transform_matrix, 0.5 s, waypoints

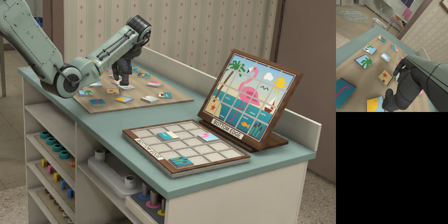R 454 481 57, 0 -1 -100, -27 96 -1, 30, tips 22 22 129, 22 90 130, 8 53 89, -14 49 80. Base. Camera 377 -1286 611, 14 93 -35, 99 -12 7
matrix: -0.964 -0.267 0.002 0.454 -0.267 0.964 -0.009 0.481 0.000 -0.009 -1.000 0.057; gripper: 0.030; thumb: 0.022 0.022 0.129; index: 0.022 0.090 0.130; middle: 0.008 0.053 0.089; ring: -0.014 0.049 0.080
base: 0.000 0.000 0.000

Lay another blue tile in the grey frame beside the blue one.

matrix: -0.973 -0.232 0.001 0.361 -0.232 0.973 0.001 0.587 -0.002 0.001 -1.000 0.042; index: 0.022 0.089 0.131; ring: -0.014 0.049 0.079
